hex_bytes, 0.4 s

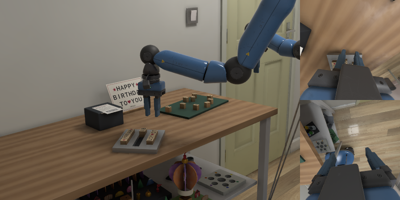R 516 408 1910, 0 100 0, 75 0 66, 94. L -8 432 1351, 0 100 -1, 93 0 -38, 28. Base. Camera 505, -1 27 96, 100 4 0

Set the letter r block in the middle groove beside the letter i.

800800800800800800000D158497C280B80BA92B26800800800
